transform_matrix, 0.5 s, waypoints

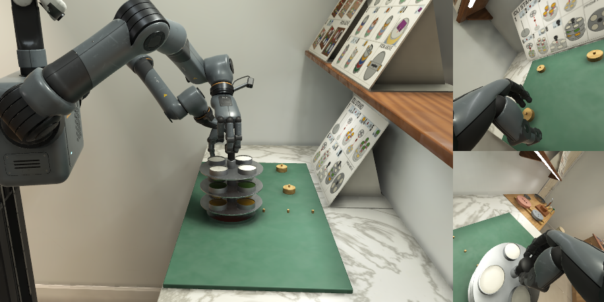R 539 -30 217, 0 0 -100, -1 -100 0, 29, tips 16 24 123, 26 70 125, 6 69 124, -14 43 57. L 555 265 102, 0 0 -100, -87 -50 0, 56, tips 17 -10 124, 27 -82 125, 6 -83 124, -13 -41 66. Base. Camera 344 -1139 561, 15 94 -31, 99 -16 0
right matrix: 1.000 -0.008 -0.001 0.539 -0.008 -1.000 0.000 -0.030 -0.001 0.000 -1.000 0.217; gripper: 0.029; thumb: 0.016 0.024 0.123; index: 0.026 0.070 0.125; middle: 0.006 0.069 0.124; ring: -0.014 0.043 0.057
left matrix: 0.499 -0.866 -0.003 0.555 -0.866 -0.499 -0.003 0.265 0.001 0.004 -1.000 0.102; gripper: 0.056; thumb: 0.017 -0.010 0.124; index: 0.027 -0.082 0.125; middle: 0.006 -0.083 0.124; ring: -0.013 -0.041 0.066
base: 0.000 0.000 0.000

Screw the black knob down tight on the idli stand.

right matrix: 0.822 0.569 0.000 0.541 0.569 -0.822 0.000 -0.030 0.000 0.000 -1.000 0.217; gripper: 0.038; thumb: 0.016 0.019 0.124; index: 0.026 0.073 0.125; middle: 0.006 0.075 0.125; ring: -0.014 0.042 0.059
left matrix: 0.499 -0.866 -0.004 0.556 -0.866 -0.499 -0.003 0.264 0.000 0.005 -1.000 0.101; thumb: 0.017 -0.010 0.123; index: 0.026 -0.082 0.125; middle: 0.006 -0.083 0.125
